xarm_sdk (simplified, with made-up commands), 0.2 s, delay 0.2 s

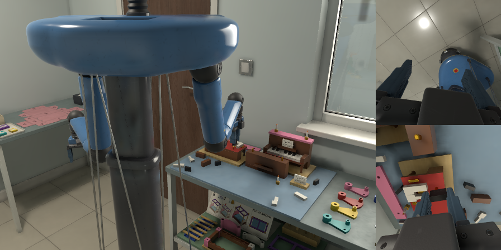R 517 -321 872, 7 -2 -100, -88 46 -7, 31. L 310 440 809, 0 0 -100, 30 -95 0, 94. Base. Camera -1043 -350 1563, 92 16 -37, 17 -99 -1
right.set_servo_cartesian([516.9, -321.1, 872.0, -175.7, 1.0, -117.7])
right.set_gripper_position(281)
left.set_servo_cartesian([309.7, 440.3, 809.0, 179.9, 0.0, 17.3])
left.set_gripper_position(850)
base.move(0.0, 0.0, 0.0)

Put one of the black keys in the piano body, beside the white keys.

right.set_servo_cartesian([573.5, -312.6, 859.5, -180.2, 0.0, -119.8])
right.set_gripper_position(221)
left.set_servo_cartesian([310.2, 440.2, 809.1, 179.9, 0.0, 17.3])
base.move(0.1, 0.1, 0.0)
